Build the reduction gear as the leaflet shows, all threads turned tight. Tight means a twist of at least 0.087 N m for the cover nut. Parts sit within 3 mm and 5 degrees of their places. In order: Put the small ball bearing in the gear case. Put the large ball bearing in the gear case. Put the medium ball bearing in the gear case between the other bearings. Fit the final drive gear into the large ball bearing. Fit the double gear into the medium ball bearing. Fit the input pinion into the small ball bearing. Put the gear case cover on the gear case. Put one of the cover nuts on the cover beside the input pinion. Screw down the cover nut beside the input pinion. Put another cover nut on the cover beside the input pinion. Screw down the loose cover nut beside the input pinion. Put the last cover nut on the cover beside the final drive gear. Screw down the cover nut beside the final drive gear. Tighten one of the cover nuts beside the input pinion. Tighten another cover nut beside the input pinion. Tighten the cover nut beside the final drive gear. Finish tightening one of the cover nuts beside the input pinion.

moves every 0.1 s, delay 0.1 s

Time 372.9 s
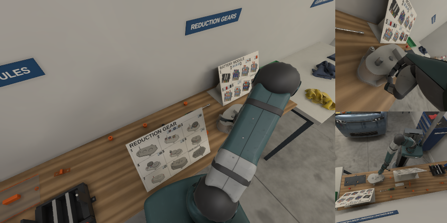C550 R598698382501600502555498583000t517535606i519555608m507544572e564565325 E483550

Rt501498500
Rt496498500i503503500
Rt492500500i507500500
Rt489501500i509497500
Rt492502500i506496500
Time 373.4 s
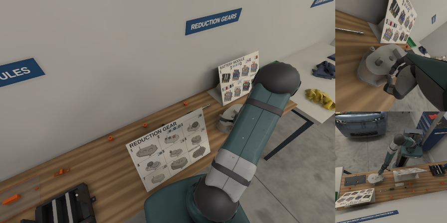C550 R598698382501600502555498583004t516533606i522560608m507544572e565565325 E483550

Rt497504500i501495499
Rt502506499i497494498
Rt505507499i496493498
Rt505504499
hold
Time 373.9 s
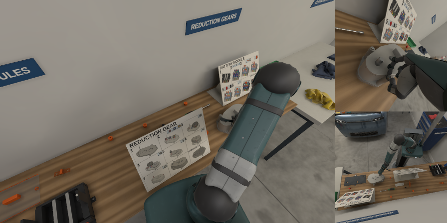C550 R598698382501600502555498583000t510538606i526554608m507544572e565565325 E483550

Rt505503498i497496498
Rt506503498i496497498
Rt506503498
Rt507504497i496497497
Rt506504497i496496497
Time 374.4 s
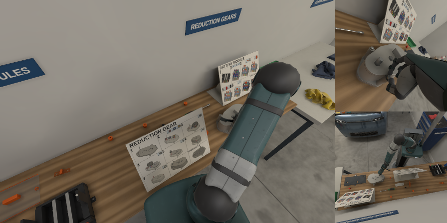C550 R598697382501600502555498583000t513536607i523554609m507544572e564565325 E483550

Rt506505497
Ri499496498
Rt503500500i500501500
Rt502498499i499504500
R500501500i499505500
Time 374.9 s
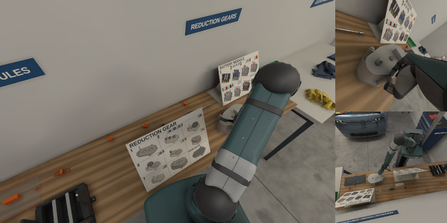C550 R598698382501600502555498583000t519535606i519555608m507544572e565565325 E483550

Rt498498500i502504500
Rt493499500i505501500
Rt490501501i509498500
Rt490502500i507497500
Rt495503500i504496500
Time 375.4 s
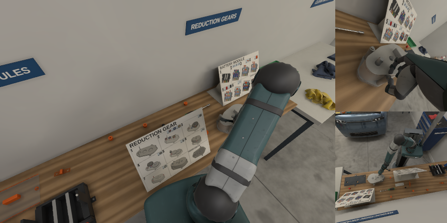C550 R598698382501600502555498583003t512533606i525559608m507544572e565565325 E483550

Rt500505499i499494499
Rt504507499i496493498
Rt505505499i496494498
hold
Rt505503499
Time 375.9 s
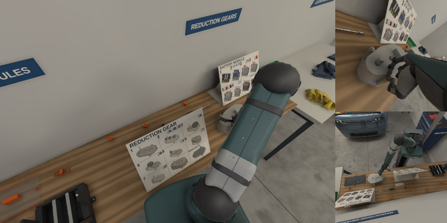C550 R598698382501600502555498583000t510538606i525554609m507544572e565565325 E483550

Rt505503498i497496497
Rt506503498i496496497
Rt506503498
Rt506504497i496496497
Rt506504497
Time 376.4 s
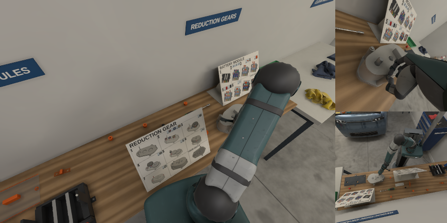C550 R598698382501600502555498583000t514536607i521555609m507544572e565565325 E483550

hold
Rt503500500i499500500
Rt503499500i500503500
Rt502498500i499505500
Rt500498499i500505499
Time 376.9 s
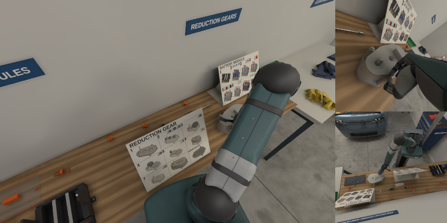C550 R598698382501600502555498583001t519534606i519556608m507544572e565565325 E483550

Rt495499500i504502500
Rt491501500i508499500
Rt489502500i509497500
Ri505496500
Rt498504499i500495499
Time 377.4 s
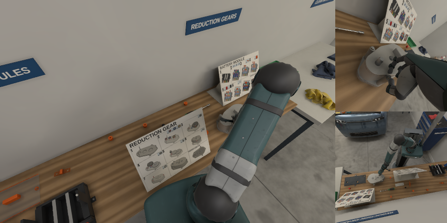C550 R598698382501600502555498583002t510534606i527558608m507544572e565565325 E483550

Rt503506499i497493498
Rt505507499i496493498
Rt505504500
Rt505503499i497496498
hold
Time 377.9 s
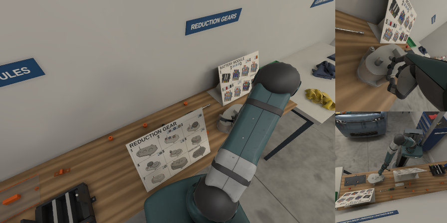C550 R598698382501600502555498583000t510538606i525553608m507544572e565565325 E483550

Rt506503498i496497497
Rt506503498i496497497
Rt507504497i496497497
Rt506504497i497496497
Rt505504498i498496498
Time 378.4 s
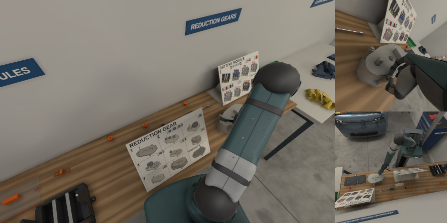C550 R598698382501600502555498583000t515536606i521555608m507544572e565565325 E483550

Rt504505498
Rt503499500i500502500
Rt503498499i500505500
R500501500t501498499i499505500
Rt497498500i502503500
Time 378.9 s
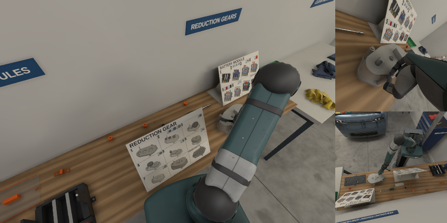C550 R598698382501600502555498583002t520534606i519558608m507544572e565565325 E483550

Rt492500500i506500500
Rt489501500i509497500
Rt491502500i507496500
Rt496503500i503495499
Rt501505500i498494499
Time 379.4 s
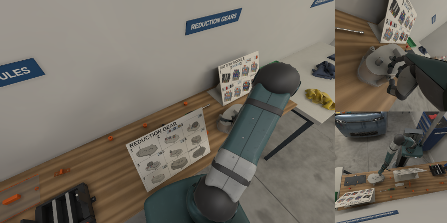C550 R598698382501600502555498583001t509534606i527557608m507544572e565565325 E483550

Rt505507499i496493498
Rt505505499
Ri497496498
Rt505503499
Rt505503498i496497497
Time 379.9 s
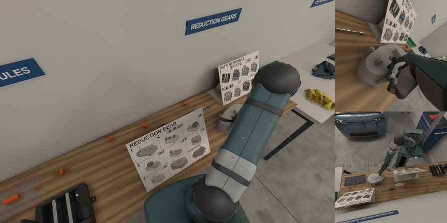C550 R598698382501600502555498583000t511537607i525553608m507544572e565565325 E483550

Rt506503498
Rt507503497i496497497
Ri496496497
Rt506504498i497496498
hold
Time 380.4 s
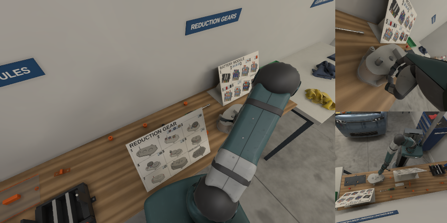C550 R598698382501600502555498583000t516535606i520555608m507544572e565565325 E483550

Rt503500500i500501500
Rt502499499i499504500
Rt502498499i500505500
Rt499498499i501504500
Rt494499500i505501500
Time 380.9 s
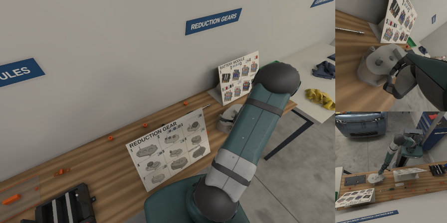C550 R598698382501600502555498583003t520534605i518559608m507544572e565565325 E483550

Rt490500501i508498500
Rt490502501i508497500
Rt494503500i504496499
Rt500505499i500494499
Rt504506498i497493498
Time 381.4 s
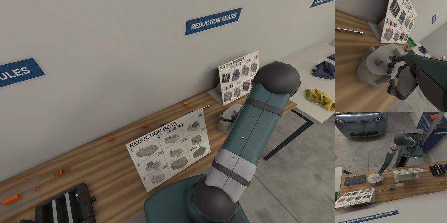C550 R598698382501600502555498583000t509535606i527556608m507544572e565565325 E483550

Rt505506499i496493499
Rt504504500i497496499
Ri496496498
Rt505503498i496497497
Rt506503497
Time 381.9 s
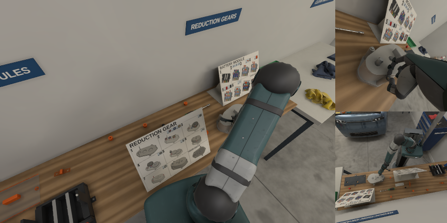C550 R598698382501600502555498583000t511537607i524554609m507544572e565565325 E483550

Rt506503497i497496497
Rt506504497i497496497
Rt505504498
Rt505505498
hold
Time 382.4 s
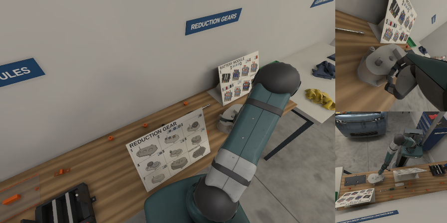C550 R598698382501600502555498583000t517535606i519555608m507544572e565565325 E483550

Rt503499500i499502500
Rt503498499i499505500
R500501500t501498499
Rt496498500i503503500
Rt491500500i507500500
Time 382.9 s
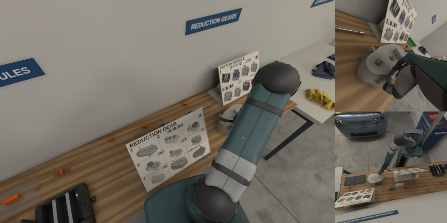C550 R598698382501600502555498583003t520533606i518559608m507544572e565565325 E483550

Rt489501500i509497500
Rt492502500i506496500
Rt497504500i501495499
Rt502506499i497494498
Rt505507499i496493498
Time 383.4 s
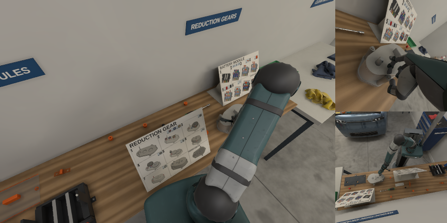C550 R598698382501600502555498583000t509536606i527555608m507544572e565565325 E483550

Rt505504499
Ri497496498
Rt505503498
Rt506503498i497497497
Rt506503498i496497497
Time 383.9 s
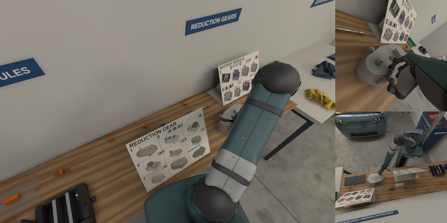C550 R598698382501600502555498583000t511537606i524554609m507544572e565565325 E483550

Rt506504497
Rt506504498i496496498
Rt505504498
Rt505505498
Rt503499500i500501500
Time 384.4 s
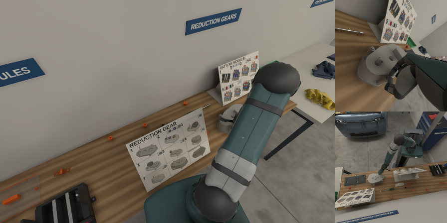C550 R598698382501600502555498583000t517535606i519555609m507544572e565565325 E483550

Rt503498499i500504499
Ri500505499
Rt498498500i501504500
Rt493499500i505501500
Rt489501500i508498500
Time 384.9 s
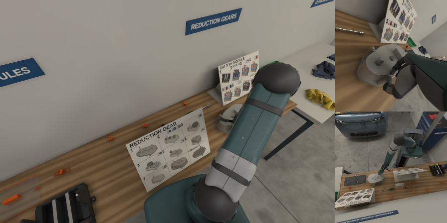C550 R598698382501600502555498583004t519533606i519560608m507544572e565565325 E483550

Rt490502500i508497500
Rt495503500i504495500
Rt500505499i499494499
Rt504507499i496493498
Rt505505499i496494498
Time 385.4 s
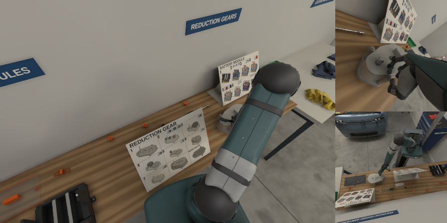C550 R598698382501600502555498583000t509537605i526554607m507544572e565565325 E483550

hold
Rt505503499i497496498
Rt506503499
Rt506503498i496497497
Rt507503498
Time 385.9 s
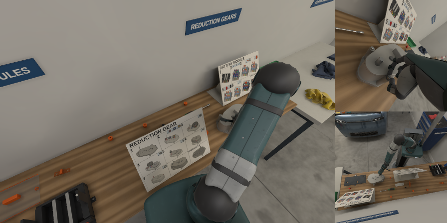C550 R598698382501600502555498583000t511537606i524554609m507544572e565565325 E483550

Rt507504498i496496497
Rt506504497
Rt505504498
Rt503500500i499500500
Rt503499499i500503500
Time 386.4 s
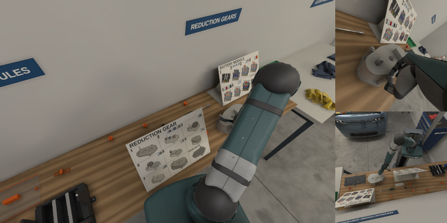C550 R598698382501600502555498583000t517535607i519555608m507544572e565565325 E483550

Rt502498499i499505500
Rt500498499i500505500
Rt495499500i504502500
Rt491500501i508499500
Rt490502501i509497500
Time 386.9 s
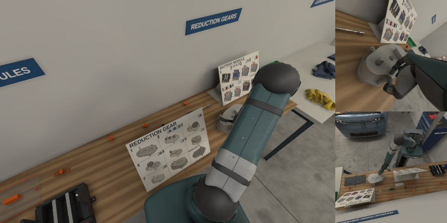C550 R598698382501600502555498583004t517533606i521560608m507544572e565565325 E483550

Rt493502500i505496499
Rt498504499i500494499
Rt503506498i497493498
Rt505507498i496493498
Rt505504500
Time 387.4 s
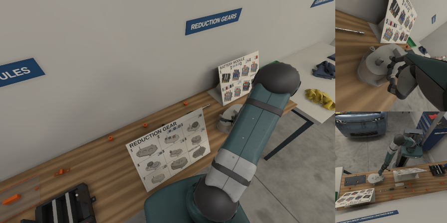C550 R598698382501600502555498583000t510537605i526553608m507544572e565565325 E483550

Rt505503499i497496498
Ri496496498
Rt506503498i496497497
Ri496497497
Rt506504498i497496497
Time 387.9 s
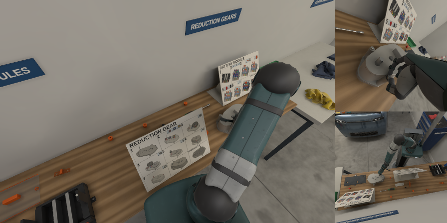C550 R598698382501600502555498583000t513536607i523554609m507544572e565565325 E483550

R500501500t505504498i497496498
Rt505504498
Rt505505498
Rt503499499i499502500
Rt503498499i499505500
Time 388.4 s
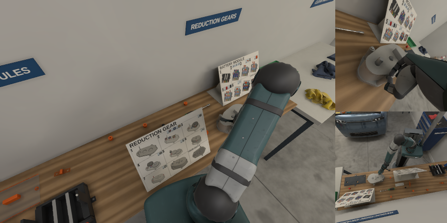C550 R598698382501600502555498583000t518535607i519555608m507544572e565565326 E483550

Rt501498499
Rt497498500i502504500
Rt492500500i506500500
Rt489501500i509497500
Rt491502500i507496500
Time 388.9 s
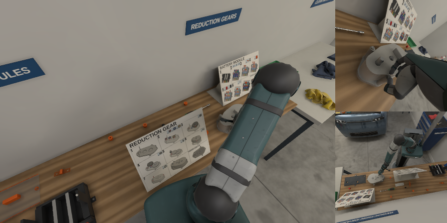C550 R598698382501600502555498583004t515533606i522560608m507544572e565565326 E483550

Rt497503500i503495499
Rt502505499i499494498
Rt505507499i496493498
Rt505505499
hold
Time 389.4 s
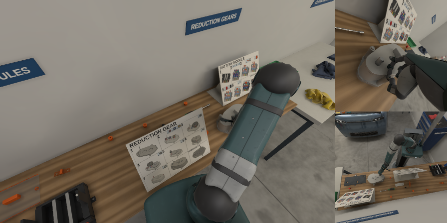C550 R598698382501600502555498583000t510537606i526553608m507544572e565565325 E483550

Rt505503499i497496498
Rt505503498i496497497
Rt506503497
Rt506504497i496497497
Rt506504498
